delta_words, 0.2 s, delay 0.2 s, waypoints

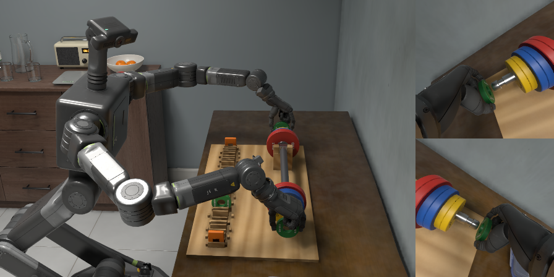R 195 853 1225, 1 99 14, 99 0 -11, 38, tips 17 11 125, 16 84 126, 6 45 63, -10 43 56, -22 41 51. L 269 853 1905, -1 99 -14, -99 0 10, 40, tips 15 -8 125, 15 -81 125, 6 -45 62, -10 -43 56, -22 -42 51. Base. Camera 951, -1 42 91, 100 3 0

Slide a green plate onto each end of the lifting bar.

R right 1 up 1 away 5 ccw 1 close 15t502533493i503468494m500500500r501499501l501499501 L up 2 near 6 tipaway 0 close 15t501467494i504532492m500501501r500500500l501501500 B500500500
